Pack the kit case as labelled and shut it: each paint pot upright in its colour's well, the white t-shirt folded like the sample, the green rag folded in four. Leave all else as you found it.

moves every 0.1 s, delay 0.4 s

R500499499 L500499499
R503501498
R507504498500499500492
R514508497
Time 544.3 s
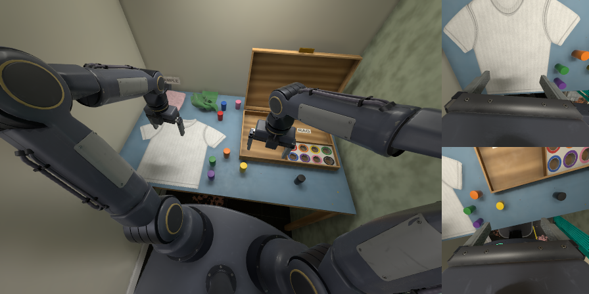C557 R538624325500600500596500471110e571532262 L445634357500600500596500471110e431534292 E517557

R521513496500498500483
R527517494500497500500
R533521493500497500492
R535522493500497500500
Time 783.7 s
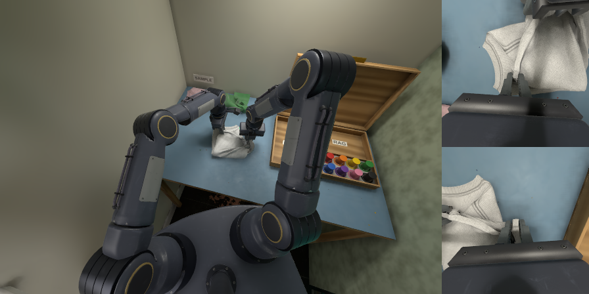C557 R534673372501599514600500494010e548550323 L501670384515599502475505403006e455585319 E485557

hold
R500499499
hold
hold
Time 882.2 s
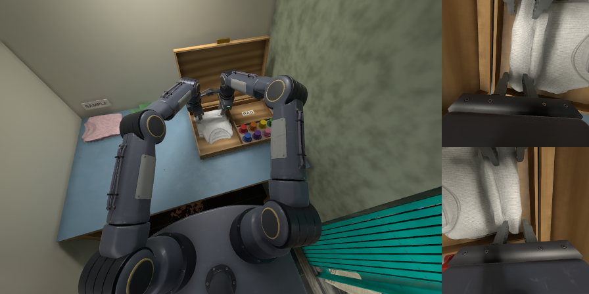C557 R499665416482597517474478594030e545577343 L470665407505597524531522407030e446586320 E485557

R498497503504500501500 L498496503504499501500
R499497503503501501500 L498497502
L499499501501500501500
hold
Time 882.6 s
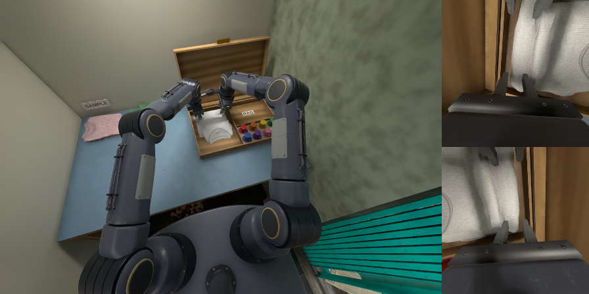C557 R498664418481596523475473593030e545577342 L469664410503595530531528409030e446585320 E485557

hold
hold
R500495496 L500495496
R501490494 L501490493
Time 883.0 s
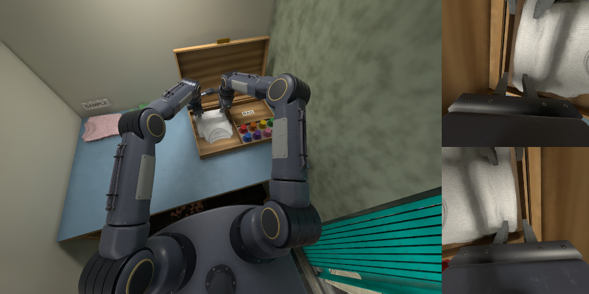C557 R498664420480594526476469592030e545576342 L469663411502594533531531410030e446584319 E485557

R503481489 L502481489
R504476484500500500503 L502475484
R504474482499502500500 L498473479500497499500
R503477482497505500509 L493476477499493498503
R502483486495509500500 L487482477498489497500
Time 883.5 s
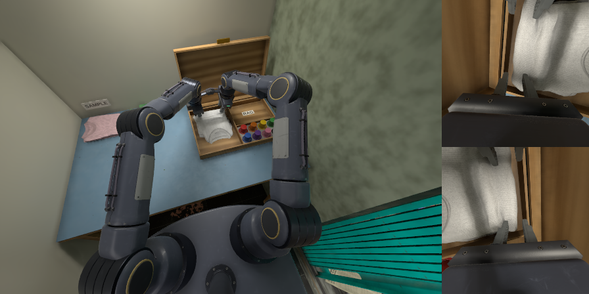C557 R498661418480594526476469592030e547572340 L469661409502594533531531410030e446580318 E485557

R502490489494512500506 L483488479498486497505
R502493490494513499500 L480490479497484497500
R501493489494513499506 L479490478497484497500
R500493490494513500500 L478491477498484497500
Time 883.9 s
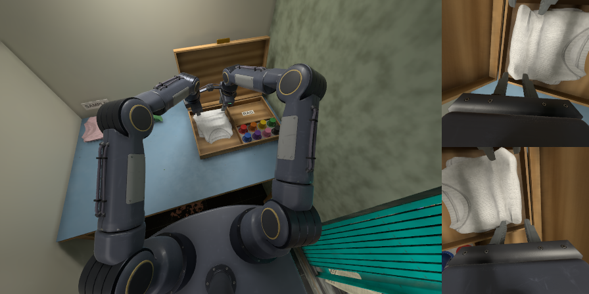C557 R500652412481595525479471593039e549565336 L468652402502594533536530412030e443569313 E485557

R500493490494513500506 L479492477498485497504
R499495490494514500500 L478492479497484496500
R498496490494513499505 L477493482497484496500
R497497491495513499500 L477495488498485497500
